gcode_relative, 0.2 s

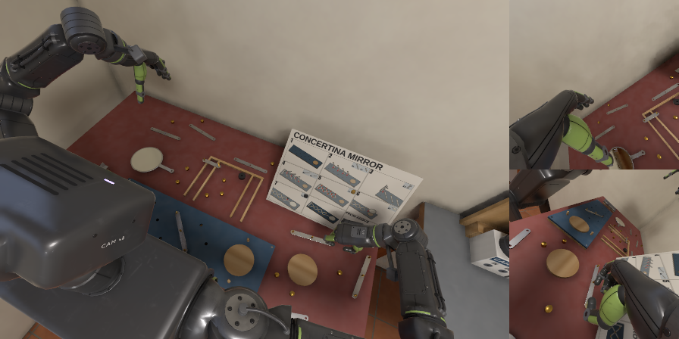R 361 -419 89, -2 1 -100, -5 100 1, 14, tips 17 27 106, 18 67 108, 6 44 74, -10 40 66, -22 39 60. L 457 251 384, 0 0 -100, -100 0 0, 96, tips 15 12 123, 21 -106 124, 4 -106 125, -13 -107 122, -28 -104 102. Base. Camera 48 -221 838, 52 18 -84, 41 -91 6

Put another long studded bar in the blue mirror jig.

T1 G91 G1 X-8.6 Y-45.9 Z-2.1 A-0.1 B-0.3 C-3.5 S14.1
